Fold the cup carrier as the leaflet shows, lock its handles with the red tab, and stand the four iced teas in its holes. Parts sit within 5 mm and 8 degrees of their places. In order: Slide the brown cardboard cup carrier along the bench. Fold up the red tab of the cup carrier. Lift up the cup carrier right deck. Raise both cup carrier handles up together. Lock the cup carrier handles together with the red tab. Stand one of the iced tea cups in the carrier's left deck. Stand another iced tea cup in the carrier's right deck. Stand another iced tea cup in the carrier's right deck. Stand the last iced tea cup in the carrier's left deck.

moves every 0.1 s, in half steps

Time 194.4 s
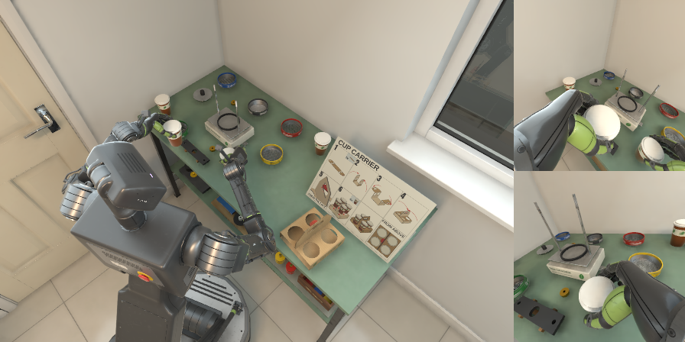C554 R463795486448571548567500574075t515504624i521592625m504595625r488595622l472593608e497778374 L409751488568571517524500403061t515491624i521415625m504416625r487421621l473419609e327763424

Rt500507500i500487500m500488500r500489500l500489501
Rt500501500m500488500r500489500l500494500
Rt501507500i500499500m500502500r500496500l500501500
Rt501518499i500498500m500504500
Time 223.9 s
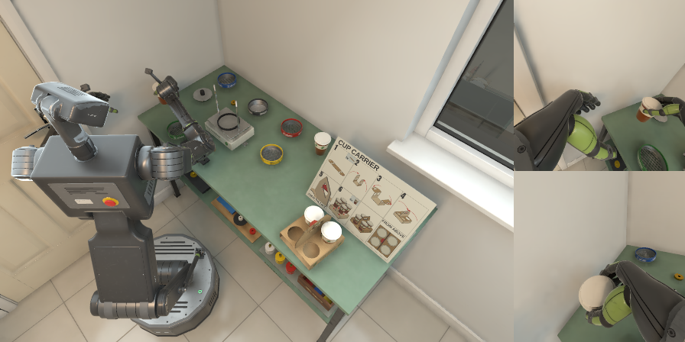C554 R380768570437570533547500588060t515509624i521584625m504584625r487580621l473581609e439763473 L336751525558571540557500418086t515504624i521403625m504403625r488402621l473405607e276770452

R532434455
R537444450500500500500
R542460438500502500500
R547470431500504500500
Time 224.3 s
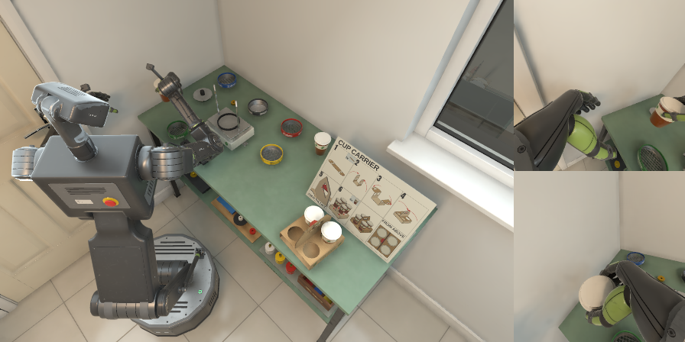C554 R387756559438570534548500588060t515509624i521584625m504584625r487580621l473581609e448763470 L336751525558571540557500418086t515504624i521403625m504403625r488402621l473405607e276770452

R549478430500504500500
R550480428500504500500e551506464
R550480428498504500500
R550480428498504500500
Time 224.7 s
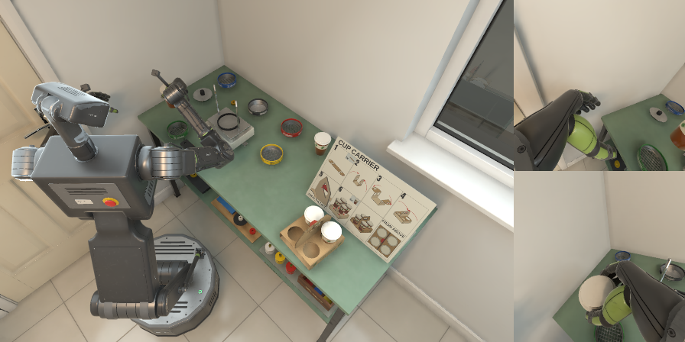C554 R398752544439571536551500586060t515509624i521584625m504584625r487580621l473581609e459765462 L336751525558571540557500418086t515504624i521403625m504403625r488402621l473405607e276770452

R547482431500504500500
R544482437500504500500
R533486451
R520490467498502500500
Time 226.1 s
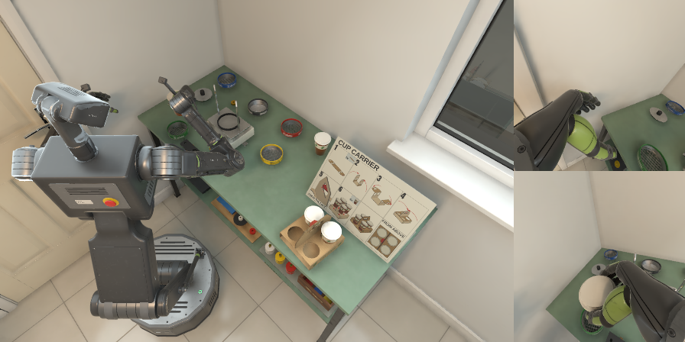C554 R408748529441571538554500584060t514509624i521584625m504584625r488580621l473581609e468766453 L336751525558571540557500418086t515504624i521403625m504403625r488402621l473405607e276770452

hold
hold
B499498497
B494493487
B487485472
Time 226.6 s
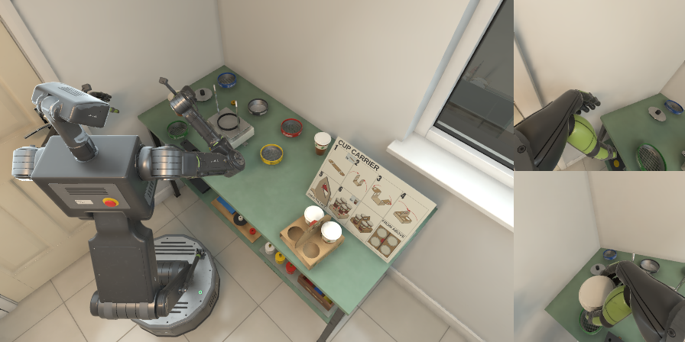C554 R410748528441571539555500583060t514509624i521584626m504584625r488580621l473581609e470766451 L338752526559571539556500417086t515504624i521403625m504403625r488402621l473405607e278770453

B480477458
B475471447
Rt502521498i499487499 B471467438
B467464432
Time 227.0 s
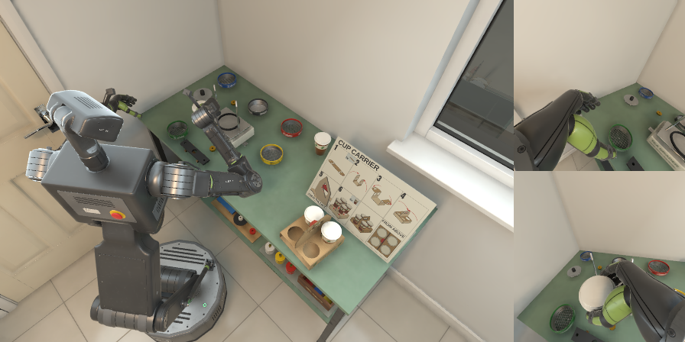C554 R442748508448571548568500574060t514509624i521584626m504584625r488580621l473581609e488766423 L370751517564571530542500409086t515504624i521403625m504403625r488402621l473405607e298770456

B465462429
B466462428
B467464431
B470467438
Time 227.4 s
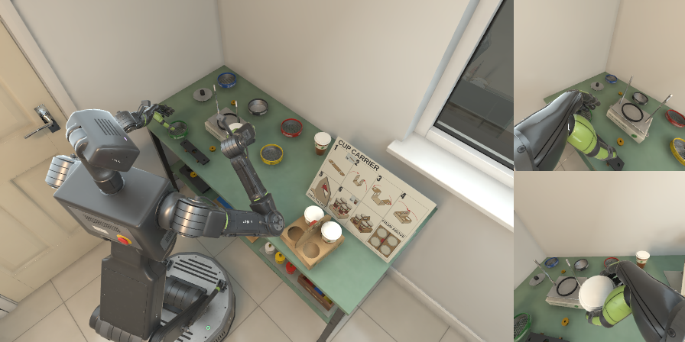C554 R479748474459571558582500558060t514509624i520584625m504584625r488580621l473581609e505766382 L411751498569571515522500402086t515504624i521403625m504403625r488402621l473405607e327770454

B474472446
B480478457
B487484470
B494492486
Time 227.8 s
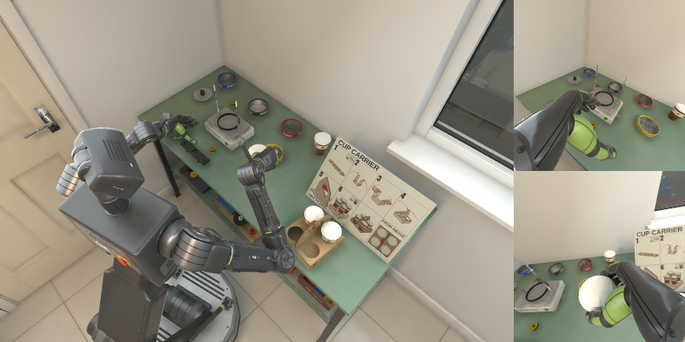C554 R497748449467571563589500546060t514509624i520584625m504584625r488580621l473581609e511766355 L433751482570571506508500400086t515504624i521403625m504403625r488402621l473405607e344770450

B500496493
B504493486
B508485472
Rt503521498m500493499r500498500 B511477459
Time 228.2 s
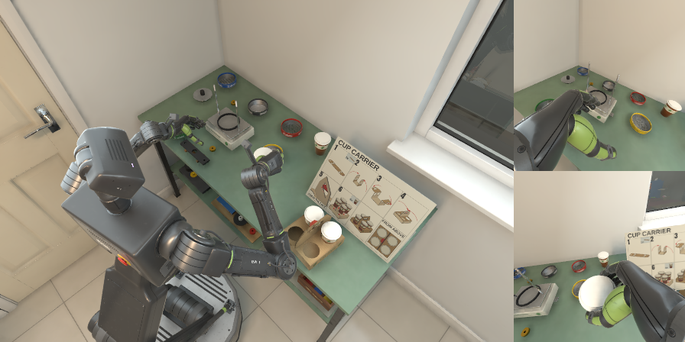C554 R504748445471571564591500541060t515509624i520584625m504584625r488580621l473581609e514766348 L441752481571570502503500400086t515504624i521403625m504403625r488402621l473405607e353770452

B514470447
B516465438
B518462431
B518460428
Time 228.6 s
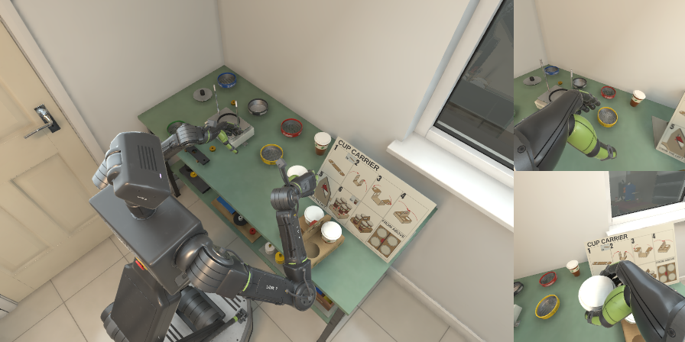C554 R535748422483571568597500524060t516509624i520584625m504584625r488579621l473581609e526766325 L481751469570571489485500401086t515504624i521403625m504403625r488402621l473405607e387770457

B518460427
B517461430
Rt500521498 B516464435
B515469443
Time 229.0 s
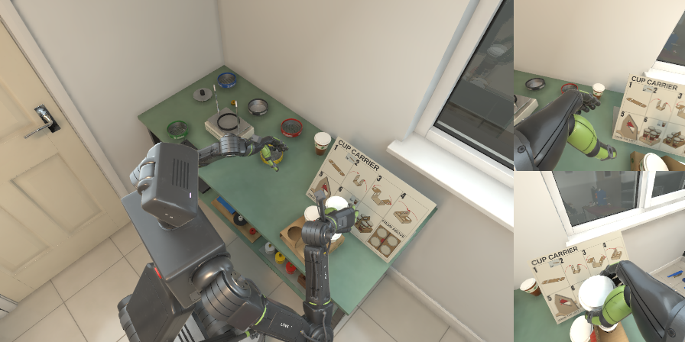C554 R564748388498571571600500503060t516509624i520584625m504584625r488579621l473581609e535766296 L520751446566571475464500407086t515504624i521403625m504403625r488402621l473405607e426770455

B513474452
B509481464
B505489479
B502496492
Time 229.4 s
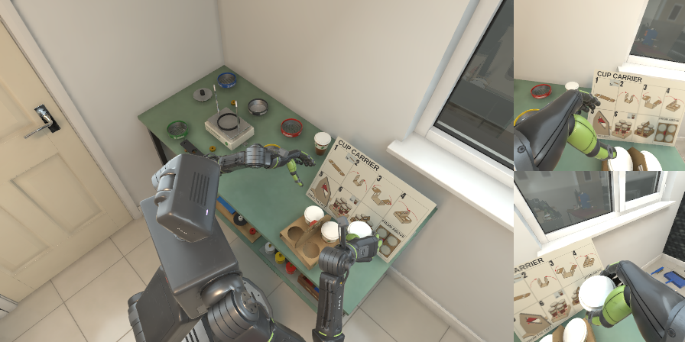C554 R576749368506571570600500491060t515509624i520584625m504584625r488579621l473581609e536766281 L539751431563571467454500411086t515504624i521403625m504403625r488402621l473405607e446770451

hold
hold
hold
hold
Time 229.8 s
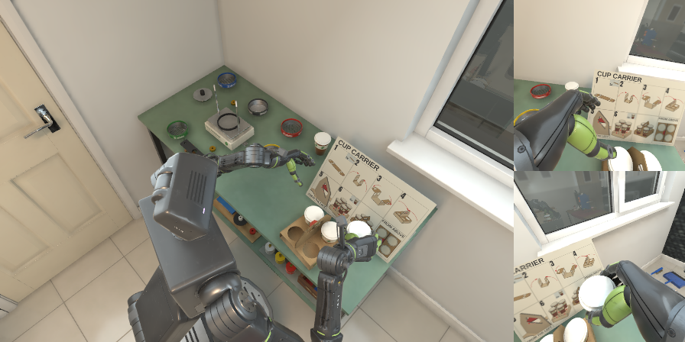C554 R575748369506571570600500491060t515509624i520584625m504584625r488579621l473581609e536766281 L539751431563571467454500411086t515504624i521403625m504403625r488402621l473405607e446770451

hold
hold
hold
L498498502i500499500m500499500r500499500l499496498
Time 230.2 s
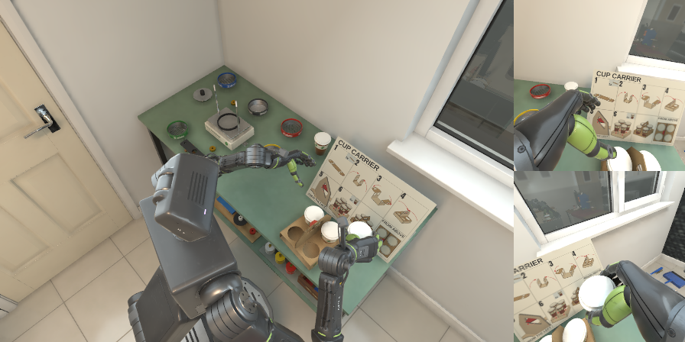C554 R576748369506571570600500491060t515509624i520584625m504584625r488579621l473581609e536766280 L539751431563571467454500411086t515504624i521403625m504403625r488402621l473405607e447770451

L501502514500498500500t500508499i500491499m500491500r500493500l499491496
L509508530500496500500
L517514554500492500500r500494500l499492496
L523520575500488500500r500496500
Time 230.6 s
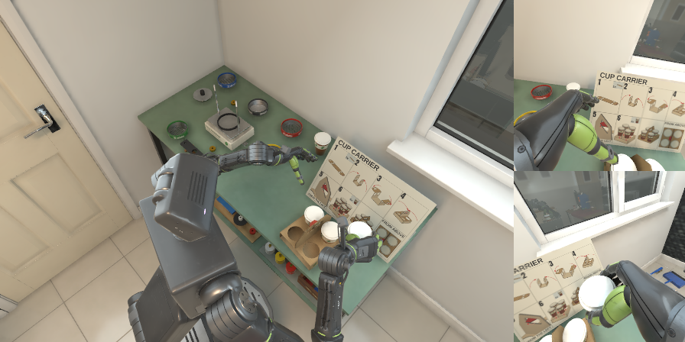C554 R576748369506571570600500491060t515509624i520584625m504584625r488579621l473581609e536766280 L541753438564571469457500410096t515512623i521394624m504394625r488396621l472398604e445770451

L527524588500488500500
L528526594500488498500r500499500
L527524596500486498500
L528522594502484500500
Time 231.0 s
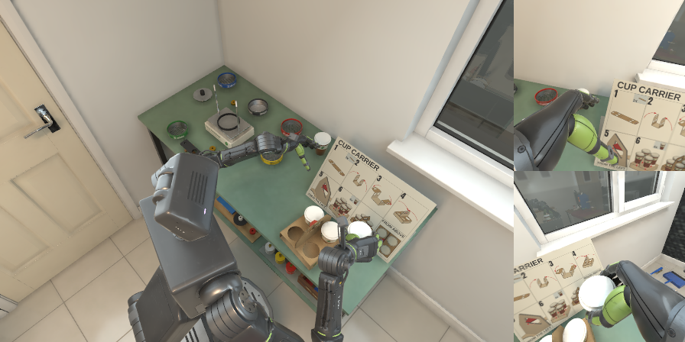C554 R576748369506571570600500491060t515509624i520584625m504584625r488579621l473581609e536766280 L547759456566571474464499407096t515512623i521395624m504394625r488393621l472396602e443768453

L528522594502484500500e512486510
L530522593502486498500e516486511
L530522595502486498500e523486506
L530522595500486498500
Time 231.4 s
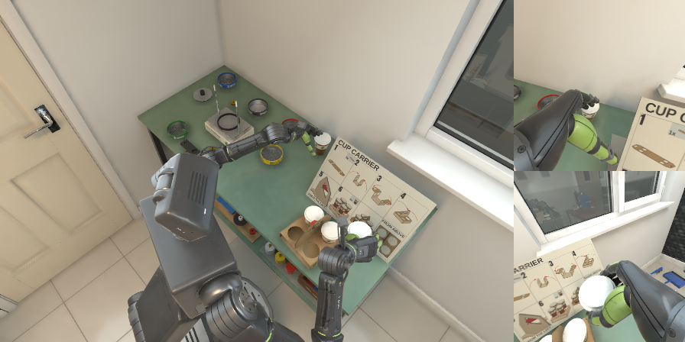C554 R575748369506571570600500491060t515509624i520584625m504584625r488579621l473581609e536766280 L555765480568571482475500403096t515512623i521395624m504394625r488393621l472395602e447765455

L528524592500486498500
L528528590502486500500
L528530580502486500500
L527532564500488498500
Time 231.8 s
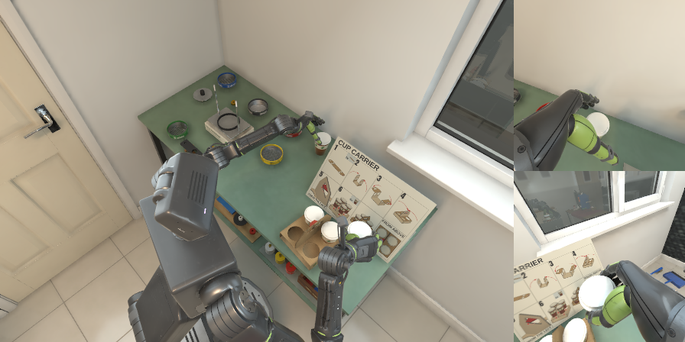C554 R575748369506571570600500491060t515509624i520584625m504584625r488579621l473581609e536766280 L562772500570571488484499401096t515512623i521395624m504394625r488393621l472395602e455762455

L523534539
L521530516502496500500
L516522503
L511512498
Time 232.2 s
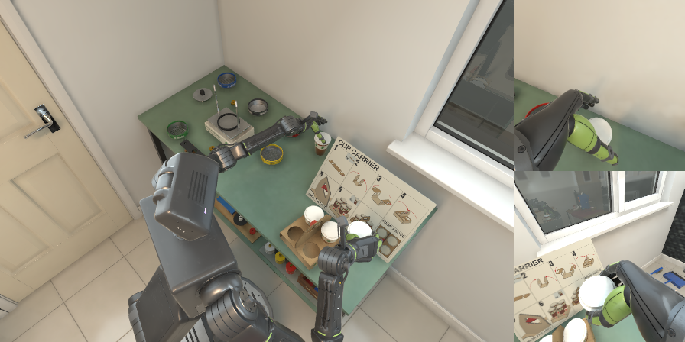C554 R575748369506571570600500491060t515509624i520584625m504584625r488579621l473581609e536766280 L567779505570571491487500401096t515512623i521395624m504394625r488393621l472395602e460761454

L505506497
L500500498
hold
hold
L496502501
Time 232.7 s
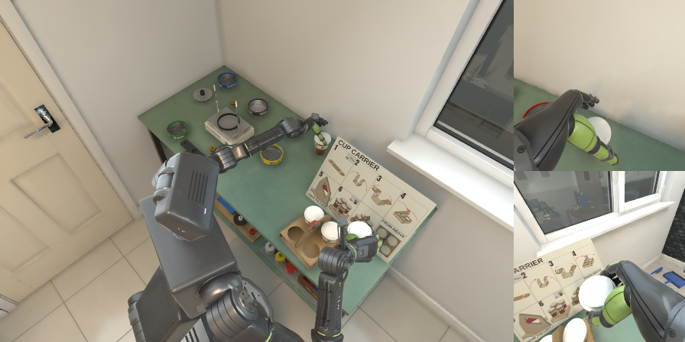C554 R575748369506571570600500491060t515509624i520584625m504584625r488579621l473581609e536766280 L568780505570571491488500401096t515512623i521395624m504394625r488393621l472395602e461761453

L493506505
L491514506
L490520508
L493528505
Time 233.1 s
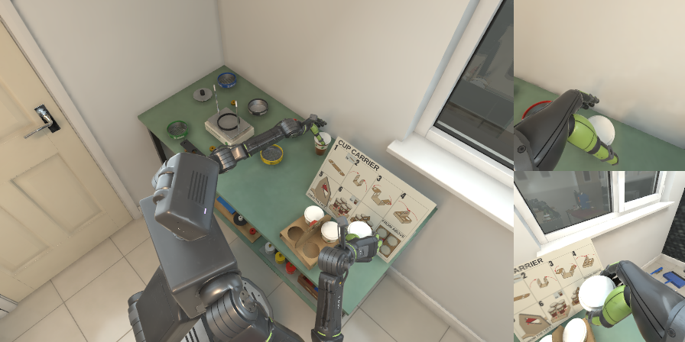C554 R575748369506571570600500491060t515509624i520584625m504584625r488579621l473581609e536766280 L566784507570571491488500401096t515512623i521395624m504394625r488393621l472395602e460761453

L498532502
Rt500521498i500488499r500498501 L502534498
L503534496
L500528498
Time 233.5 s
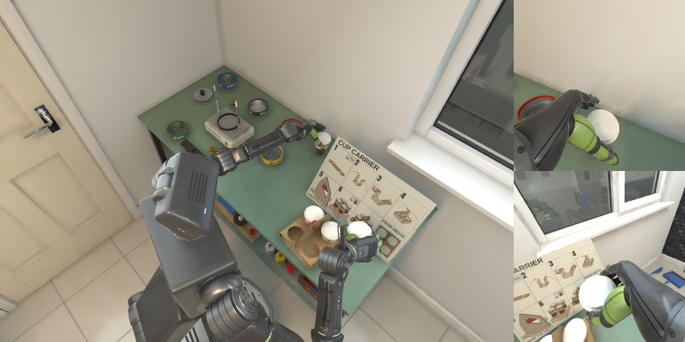C554 R576748369506571570600500491060t514509624i520584625m504584625r487580622l473581609e536766280 L567792507570571491488500401096t515512623i521395624m504394625r488393621l472395602e461763451

L498518498
Rr501497499 L498508498
hold
hold
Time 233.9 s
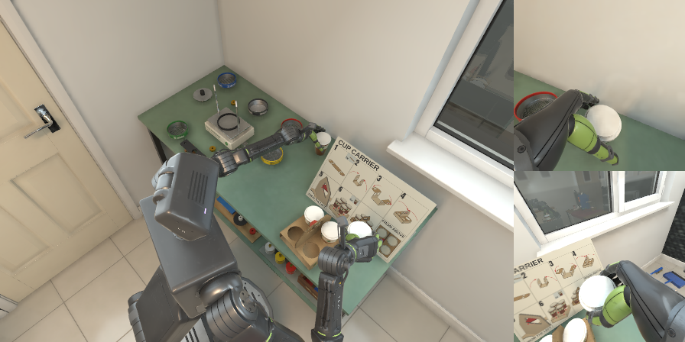C554 R575748369506571570600500491060t514509624i520584625m504584625r488579622l473581609e536766280 L567795507570571491488500401096t515512623i521395624m504394625r488393621l472395602e461763450

hold
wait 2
L500494498
hold
hold
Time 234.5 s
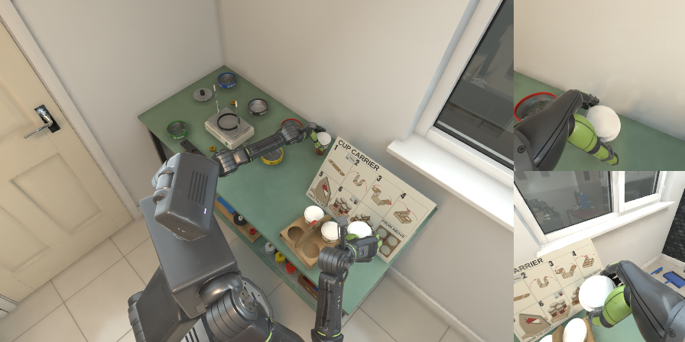C554 R575748369506571570600500491060t514509624i521584625m504584625r488579622l473581609e536766280 L567794507570571491488500401096t515512623i521395624m504394625r488393621l472395602e462763450

L498498500
hold
Lt500495501i500505501m500506500r500506500l500504502
Lt500489501i500512501m500512500r500512500l501509505
Lt500485501i500512501m500512500r500512500
Lt500487500i500508499m500512500r500512500l500506503
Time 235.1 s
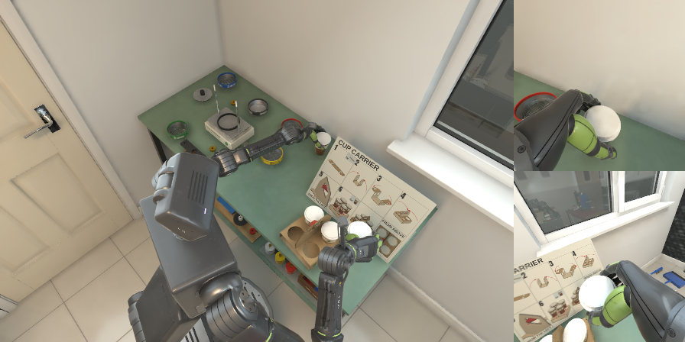C554 R575748369506571570600500491060t514509624i521584625m504584625r488579622l473581609e536766280 L567794507570571491488500401081t515501624i521407626m504405625r488404621l472403606e462763450

Lt500488500i500508499m500512500r500512500l500508503
Rt502521497r500498500 Lt500489500i500510500m500512500r500512500l500509502
Lt500498500i499500500m500502500r500504500
Lt500492500i500501500
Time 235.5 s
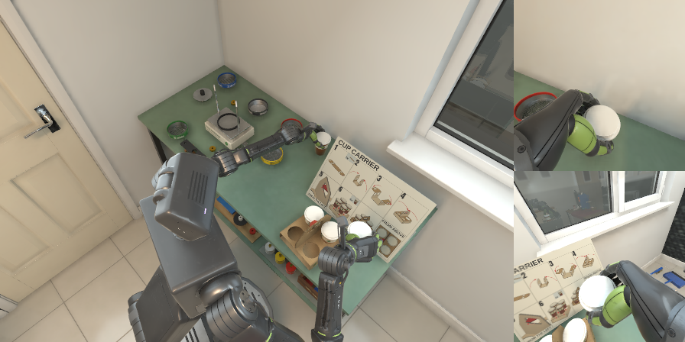C554 R576748369506571570600500491060t515509624i521584625m504584625r488579622l473581609e536766280 L567794507570571491488500401064t515493624i521413626m504416626r488417622l473413609e462763450

Lt501484499i500505500m500499499
Lt501479498i500510500m500503499
Lt502482498m500505499
Lt502481498i500514500m500509500r500503500l500503500
hold
Lr500503500
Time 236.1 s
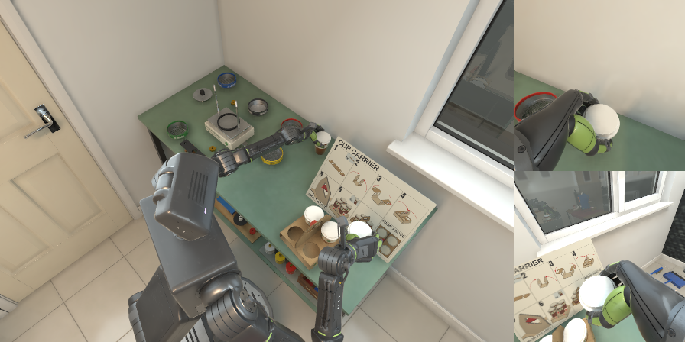C554 R575748369506571570600500491060t515509624i521584625m504584625r487579622l473581609e536766280 L567795507570571491488500401061t515489624i521413625m504414626r488418622l472416609e462763450

Lt502480498m500507499
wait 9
L498486498e499494508
L496474497
L496456499
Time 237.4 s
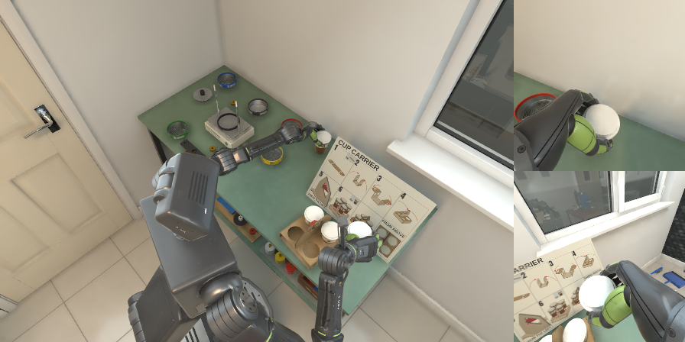C554 R576748369506571570600500491060t515509624i521584625m504584625r487579622l473581609e536766280 L567792507570571491488500401061t515489624i521413625m504414625r488418622l472416609e461763452

L496440497
L491432492
L482430485
L470428476
